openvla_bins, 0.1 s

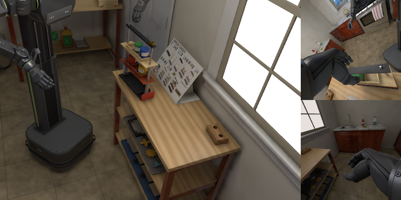R -511 -91 1514, 59 46 66, 31 62 -72, 24, tips 13 21 104, 18 58 106, 3 58 105, -11 58 103, -23 60 91. L -84 -505 1824, -11 77 63, 46 -53 72, 46, tips 13 -10 105, 18 -69 105, 3 -69 105, -11 -69 102, -23 -71 91. Base. Camera 1240, 11 -77 -63

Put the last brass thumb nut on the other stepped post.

128 128 128 128 128 128 76 128 128 128 128 128 128 128 128 128 128 128 128 128 128 128 128 128 128 128 128 128 146 128 128 128 128 128 128 128 128 128 128 128 128 128 128 128 116 146 121
